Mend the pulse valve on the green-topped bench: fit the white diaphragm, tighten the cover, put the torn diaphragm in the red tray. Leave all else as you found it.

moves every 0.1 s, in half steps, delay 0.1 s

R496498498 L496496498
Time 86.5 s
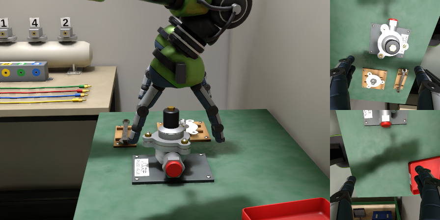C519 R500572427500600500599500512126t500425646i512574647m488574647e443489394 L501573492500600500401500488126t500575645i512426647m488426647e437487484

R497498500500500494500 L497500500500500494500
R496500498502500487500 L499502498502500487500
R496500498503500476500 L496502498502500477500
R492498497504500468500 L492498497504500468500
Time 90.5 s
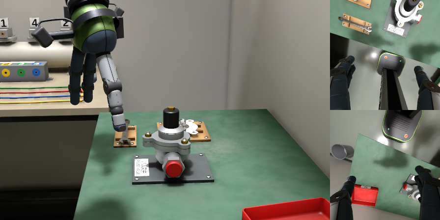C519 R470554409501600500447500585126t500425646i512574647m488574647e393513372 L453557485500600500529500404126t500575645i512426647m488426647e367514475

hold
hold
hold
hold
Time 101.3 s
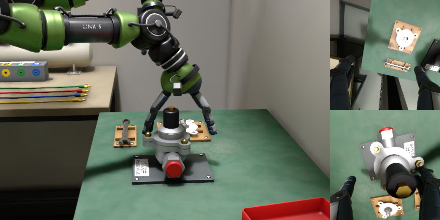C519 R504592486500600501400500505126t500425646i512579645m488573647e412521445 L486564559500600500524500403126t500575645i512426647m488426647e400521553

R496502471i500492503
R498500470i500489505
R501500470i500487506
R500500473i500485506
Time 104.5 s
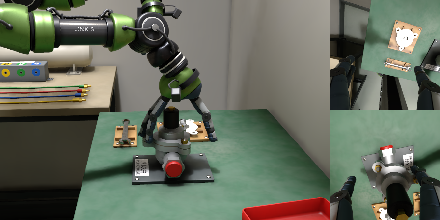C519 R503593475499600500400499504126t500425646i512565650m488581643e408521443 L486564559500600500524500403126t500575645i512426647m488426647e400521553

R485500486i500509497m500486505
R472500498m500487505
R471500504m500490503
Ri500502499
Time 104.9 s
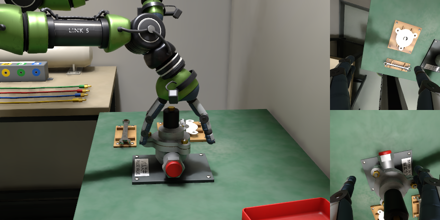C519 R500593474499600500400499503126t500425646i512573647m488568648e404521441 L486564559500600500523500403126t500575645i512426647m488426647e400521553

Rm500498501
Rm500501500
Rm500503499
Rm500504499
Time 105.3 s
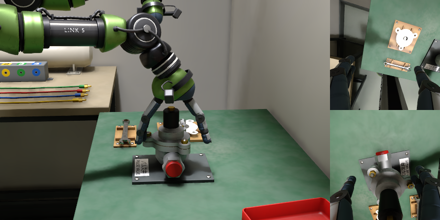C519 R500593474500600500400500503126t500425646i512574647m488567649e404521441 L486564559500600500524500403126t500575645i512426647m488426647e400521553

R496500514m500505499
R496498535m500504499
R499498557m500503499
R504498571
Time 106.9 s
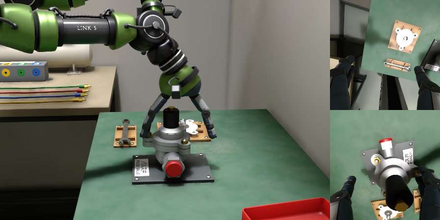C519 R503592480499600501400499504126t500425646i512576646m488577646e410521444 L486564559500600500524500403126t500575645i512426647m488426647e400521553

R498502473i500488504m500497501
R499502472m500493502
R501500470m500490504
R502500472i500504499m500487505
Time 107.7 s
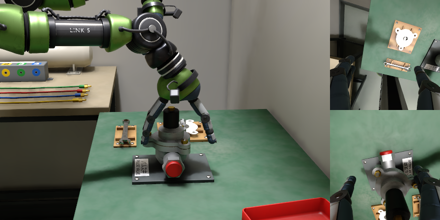C519 R501593474499600500400499503126t500425646i512573647m488569648e405521442 L486564559500600500523500403126t500575645i512426647m488426647e400521553

R490500562m500497501
R503500574m500497501
R517500565m500497501
R527500540m500501500
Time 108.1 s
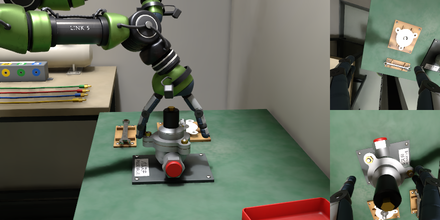C519 R500593485500600500400500503126t500425646i512574646m488568649e409521443 L486564559500600500524500403126t500575645i512426647m488426647e400521553

R526498512m500505499
R516498491i500498501m500505498
R504498480
R499500474i500496502m500502499
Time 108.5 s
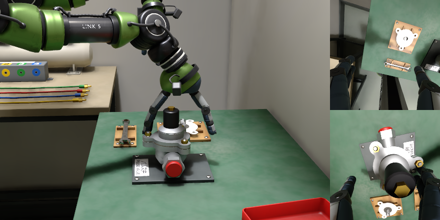C519 R504592486500600500400500504126t500425646i512577645m488573647e412521445 L486564559500600500524500403126t500575645i512426647m488426647e400521553

R496502471
R498502470i500493503
R501500470i500489505
R502500472i500487506
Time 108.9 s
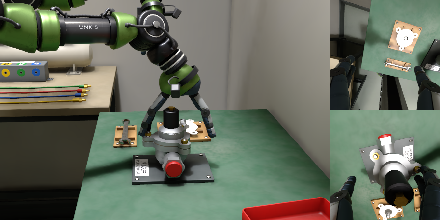C519 R503593482499600500400499505126t500425646i512582643m488574647e410521444 L486564559500600500524500403126t500575645i512426647m488426647e400521554

R502500475i500485506
R499500474i500486506
R498502473i500488505
R498502470i500490504m500493503
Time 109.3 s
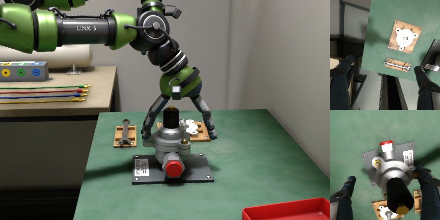C519 R503592478499600500400499505126t500425646i512571648m488582643e409521443 L486564559500600500524500403126t500575645i512426647m488426647e400521553

R499500472i500494502m500489505
R500500473i500504498m500486506
R491500481i500507497m500485506
R478500493i500508497m500486505
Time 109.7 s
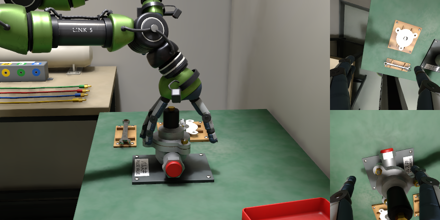C519 R503593474499600500400499504126t500425646i512569649m488576646e407521443 L486564559500600500523500403126t500575645i512426647m488426647e400521553

R471500515i500505498m500489504
R476500539
R490498562m500497501
R503500577m500497501
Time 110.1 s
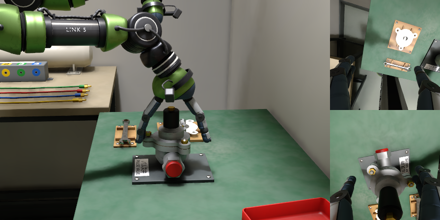C519 R499593478499600500400499503126t500425646i512574647m488572648e406521442 L486564559500600500523500403126t500575645i512426647m488426647e400521553

R517500568m500496501
R527500540m500501500
R526498512m500505498
R516498491m500506498
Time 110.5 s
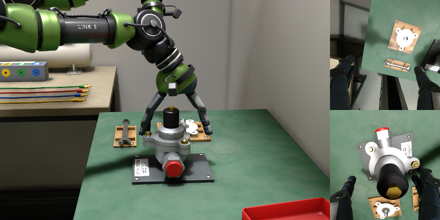C519 R503593487500600500400500504126t500425646i512577646m488569648e412521445 L486564559500600500524500403126t500575645i512426647m488426647e400521554

R504498480i500497501
R499500474i500495502
R496502471i500494502
R498502470
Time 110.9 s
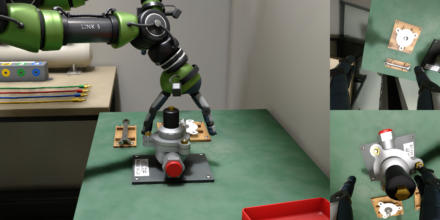C519 R503593484499600500400499505126t500425646i512581643m488573647e411521444 L486564559500600500524500403126t500575645i512426647m488426647e400521553

R501500470i500489505
R502498472i500487506
R500498476i500485506
R499500474i500486505
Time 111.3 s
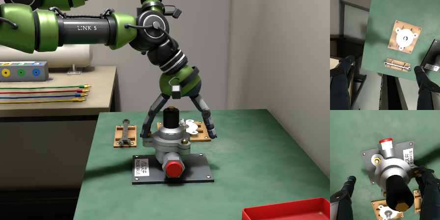C519 R503592480499600501400499504126t500425646i512576646m488577645e410521444 L486564559500600500524500403126t500575645i512426647m488426647e400521553

R498502473
R499502472i500491503m500492503
R500500473i500499501m500489505
R500500473i500506498m500486506
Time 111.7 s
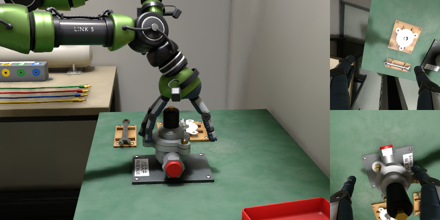C519 R503593476499600500400499504126t500425646i512566649m488581643e408521443 L486564559500600500524500403126t500575645i512426647m488426647e400521553

R493498482i500508498m500486506
R476500494i500506498m500488505
R469500503m500491504
Ri500501499m500494502
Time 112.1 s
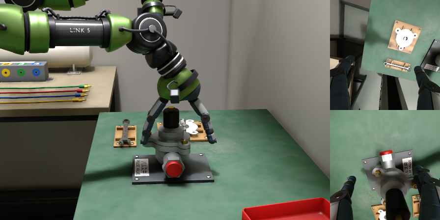C519 R501593474499600500400499503126t500425646i512573647m488569649e405521442 L486564559500600500524500403126t500575645i512426647m488426647e400521553

hold
Rm500500499
Rm500503499
Rm500504498
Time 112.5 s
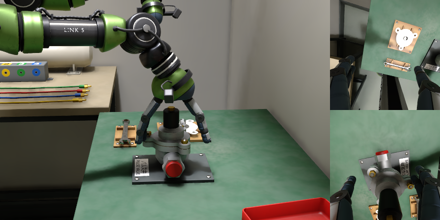C519 R499593474500600500400500503126t500425646i512574647m488567649e404521441 L486564559500600500524500403126t500575645i512426647m488426647e400521553

R497500505m500505498
R497498524m500504498
R497498545m500504499
R503498564
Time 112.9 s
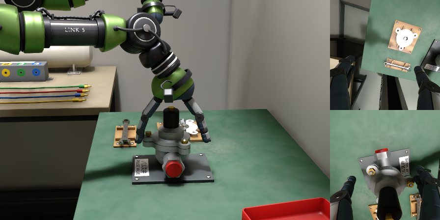C519 R499593477500600500400500503126t500425646i512574647m488573646e405521441 L486564559500600500524500403126t500575645i512426647m488426647e400521553

R508500570
R521498551
R528498526
R523498499
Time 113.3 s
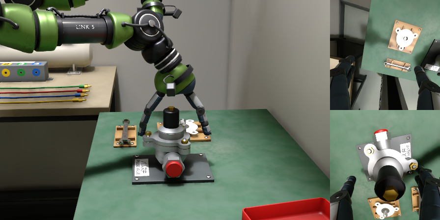C519 R502593487500600500400500504126t500425646i512575646m488574647e411521444 L486564559500600500524500403126t500575645i512426647m488426647e400521553

R511500485i500498501
R502500477
R496500474i500496502
R496502471i500494503
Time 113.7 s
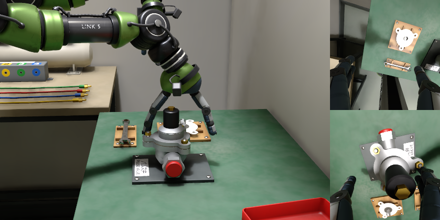C519 R503592485499600500400499505126t500425646i512580644m488574647e411521445 L486564559500600500524500403126t500575645i512426647m488426647e400521553

R498500470i500491504
R502500472i500488505
R502500475i500486506
R500500476i500487505
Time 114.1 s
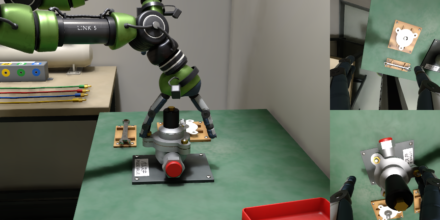C519 R503592480499600500400499504126t500425646i512577645m488577646e410521444 L486564559500600500524500403126t500575645i512426647m488426647e400521553

R497502476i500488504m500497501
R498500473m500493502
R499500472m500490504
R500500473i500503499m500487505
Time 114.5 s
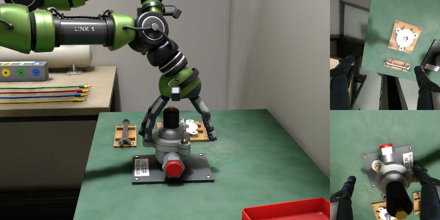C519 R503593476499600500400499504126t500425646i512566649m488582643e408521443 L486564559500600500524500403126t500575645i512426647m488426647e400521553

R499500477i500507498m500486506
R485498489m500487505
R470500499i500505498
R471500504m500492503
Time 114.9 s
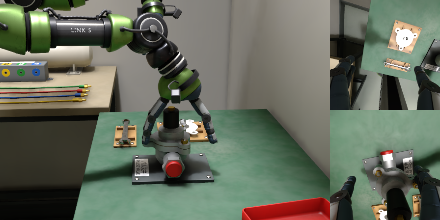C519 R501592474499600500400499503126t500425646i512573647m488570648e405521442 L486564559500600500524500403126t500575645i512426647m488426647e400521553

Rm500496502
R491500502m500499501
Rm500502500
Rm500503499
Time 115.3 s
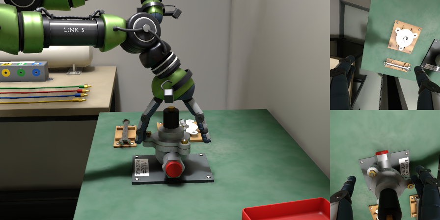C519 R499593474500600500400500503126t500425646i512574646m488568649e404521441 L486564559500600500524500403126t500575645i512426647m488426647e400521553

Rm500503499
Rm500503499
R497492500m500503499
R499462498m500503499
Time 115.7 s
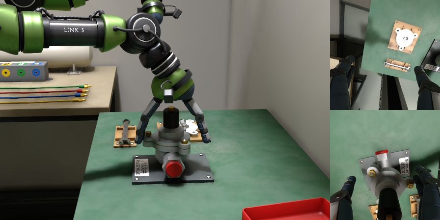C519 R499592474500600500400500504126t500425646i512574646m488571648e404521441 L486564559500600500524500403126t500575645i512426647m488426647e400521553

R499428498
R499402498m500502499
R496398495500502500500t500504500i500495500m500497499 L499500496
R489430475500514500500t500512500i500488500m500489499 L503502473500506500500
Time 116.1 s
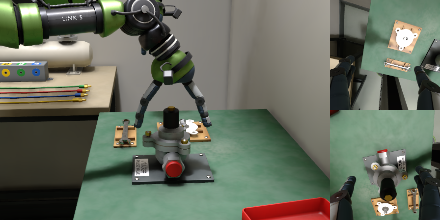C519 R499579474500600500400500504126t500426646i512573647m488573647e402521440 L486564559500600500524500403126t500575645i512426647m488426647e400521553

R479468449500532500500i500488500 L508504442500514500500
R466502413500554500500t500511500i500489500m500489500 L515508405500524500500
R460516387500570500500t500511500i500489500m500489500 L521510375500530500500
R454520371500580500500t500511500i500488500m500488500 L524512357499534498500
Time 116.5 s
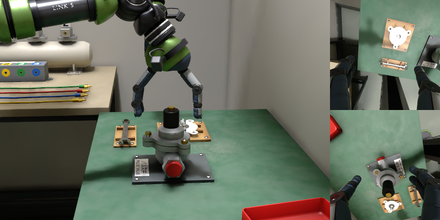C519 R495576462500600501404500530101t500440646i512558647m488559647e396520439 L489566546500600501512501401126t500575645i512426647m488426647e402521554

R451520365498584501500t500511500i500488500m500489500 L525512351499536498500
R450520363498586501500t500510499i500488498m500489499 L525512351499536498500
R451522368498584501500t500511496i500488493m500488494 L525512351497538500500
R457518384497574500500t500511491i500488488m500488490 L525512351497536500500
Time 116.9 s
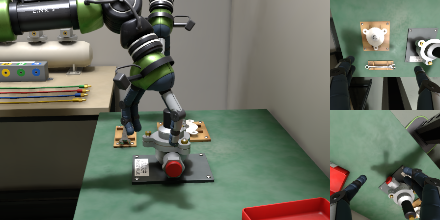C519 R488579439500600501430499572073t500453645i512543645m488544645e389519442 L494568521500600501491501400126t500575645i512426647m488426647e411521553

R465514408497558500500t500513485i500488486m500487485 L526512350497536500500
R477508443497536500500t500512487i500489490m500489489 L526512350497536500500
Rt500511491i500489494m500489493 L525514351497536500500
Rt500511497i500490498m500490498 L525526359499536498500
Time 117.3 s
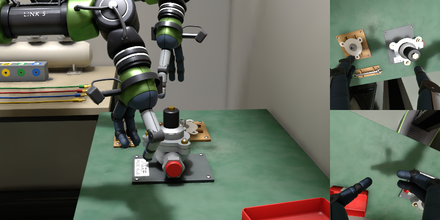C519 R484581427500600501451500587043t500468630i512528631m488529631e389518445 L499571495500600501470501405126t500575645i512426647m488426647e425518546

Rt500510499i500488499m500488499 L524544373499532498500
Rt500502499i500499499m500498499 L520576411499522498500
R498500501t500508496i500494498m500494498 L515600450
Rt500505500i500497500m500496500 L508594482
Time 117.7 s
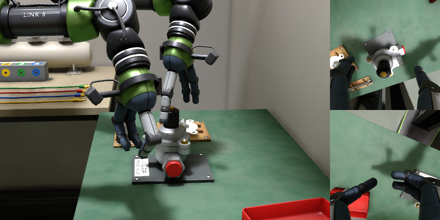C519 R484581426500600500452500587028t500476628i512521630m488521630e389518445 L503582478500600501456501410126t500575645i512426647m488426647e437513536

Rt500504501i500496501 L505568496
Rt500502502 L500542503
Rt500505498i500496499m500496499 L500526503
Rt500501500i500499500m500499500 L498516504
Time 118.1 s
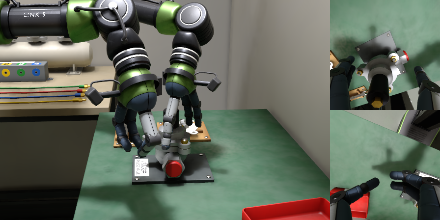C519 R483581427500600500451500587018t500482629i512517630m488517630e389518445 L504592477500600500456501410126t500575645i512426647m488426647e439512534

hold
Ri500501501m500501501
hold
hold
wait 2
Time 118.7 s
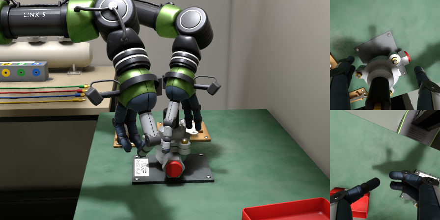C519 R484581427500600500451500587018t500482629i512516631m488516631e389518445 L504593477501600500456500410126t500575645i512426647m488426647e440512534

R500498503
L497498503
hold
R497498503
hold
L498498501
hold
L496498495
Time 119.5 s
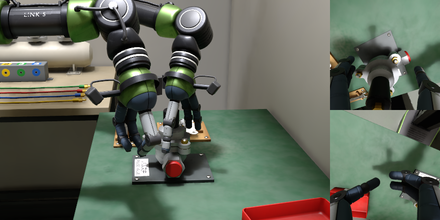C519 R484581427500600500451500587018t500482629i512516631m488516631e389518445 L504593478501600500456500410126t500575645i512426647m488426647e439512534

L490496482
L484496479
L480496489
L477498501
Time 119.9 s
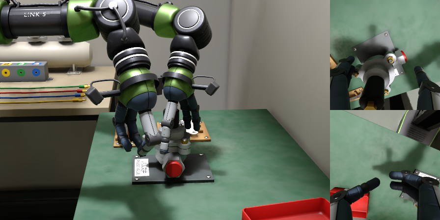C519 R484581427500600500451500587018t500482629i512516631m488516631e389518445 L502592475501600500456501410126t500575645i512426647m488425646e439512534

L477498510
L475500514500500503500m500502501
L469502516
L468502518m500505502
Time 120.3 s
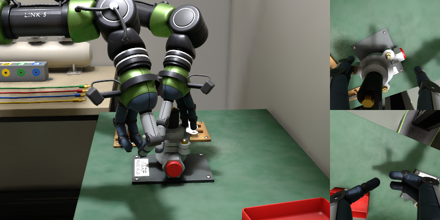C519 R484582427500600500451500587018t500482629i512516631m488516631e389518445 L500592476501600501455501411126t500575645i512426647m488419644e436514535

L469502513m500509504
L475502511m500511505
L478502508m500510504
L475502511m500509503
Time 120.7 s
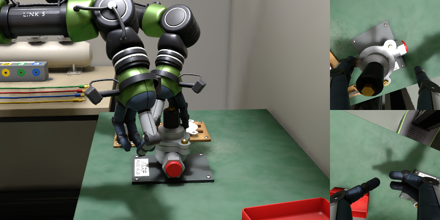C519 R483581427500600500451500587018t500482629i512516631m488516631e389518445 L496592478501600500455501411126t500575645i512423645m488425646e432515537

L472502514m500507502
L471502515i500507503m500501500
L472502514i500510505m500496499
L483502517i500512505
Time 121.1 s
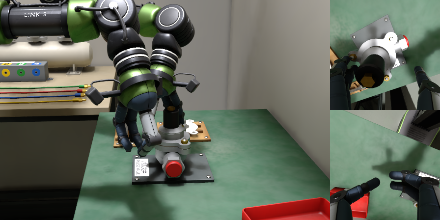C519 R483581427500600500451500587018t500482629i512516631m488516631e389518445 L492592480500600501456501410126t500575645i512420644m488430648e428517540

L503500524i500511505m500496499
L526500520i500508503m500498499
L544500504
L556500483
